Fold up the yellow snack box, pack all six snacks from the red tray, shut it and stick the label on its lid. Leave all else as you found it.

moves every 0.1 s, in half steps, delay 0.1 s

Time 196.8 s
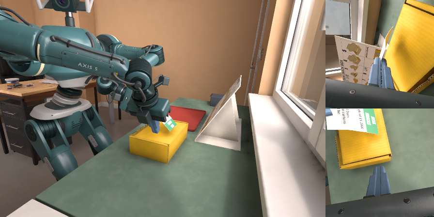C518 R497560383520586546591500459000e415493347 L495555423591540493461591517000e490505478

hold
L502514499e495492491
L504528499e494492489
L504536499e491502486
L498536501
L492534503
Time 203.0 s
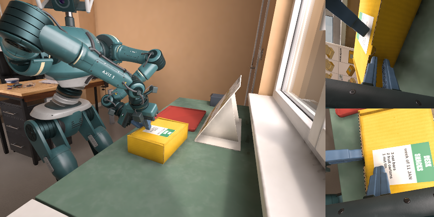C518 R489575421521587546591499459000e427490356 L484582438583542463461591517012e491510480

R493442486499502503540 L462468525510500522540
R485428454496508506540 L467462527514498531533
R474440424495512508540 L488464519515496535500
R469452405495516510535 L500464513513496536500
R466458402494516513500 L502464512514498538500
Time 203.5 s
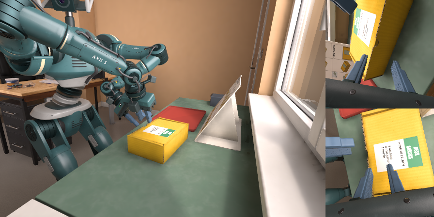C518 R485563413520588543589502455034e418483351 L479575443573561469444579523054e495502488

R463458401494518513500 L502462512514498538500
R466460402494518513500 L502462510513496536500
R467464412493514511500 L500462511513496536500e506454562
R474470429495512508500 L500462511514496538500
R487482458496508506500e473506491 L502460512514496538500
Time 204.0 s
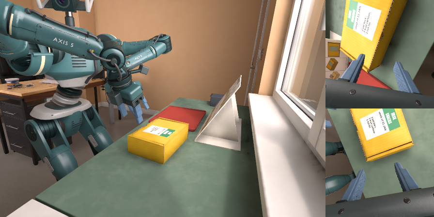C518 R476552388517592536581508442060e400481344 L479566446549585480421553529060e500489506

R496494484 L500460513514496538500
L500464511512498532500
L499470509510498526500
L500482504506498517500
hold
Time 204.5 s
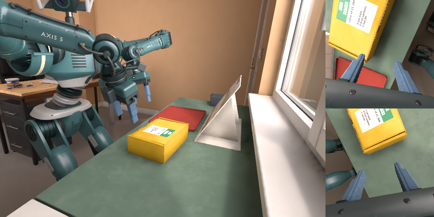C518 R474550383515593534579509439060e396481342 L479556448522597490408524531060e500484518

hold
hold
hold
hold
hold
